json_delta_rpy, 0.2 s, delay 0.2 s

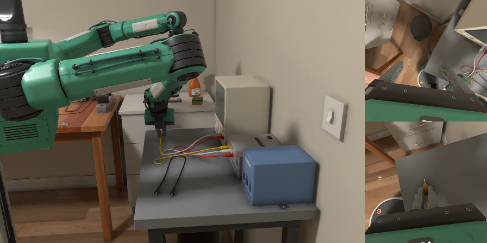R 517 112 27, 18 47 -86, 93 -37 0, 10. L 639 255 252, 0 0 -100, 0 -100 0, 110. Base. Camera 190 -1093 470, 31 90 -30, 94 -33 -2

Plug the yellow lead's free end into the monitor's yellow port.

{"right": {"position": {"x": 10.7, "y": -8.0, "z": 18.6}, "rotation": {"roll": 0.0, "pitch": 0.1, "yaw": -7.3}, "grip": 0.00}}
